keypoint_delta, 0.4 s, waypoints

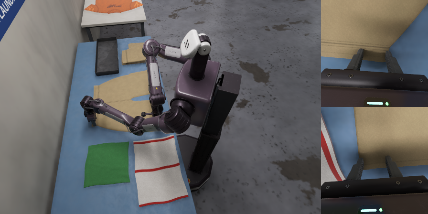R -21 1083 662, 0 100 0, -18 0 98, 50. L -463 1085 698, -6 100 -1, 18 0 -98, 50. Base. Camera 1105, 0 80 60, 100 0 0

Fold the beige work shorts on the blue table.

R501503500 L500503500
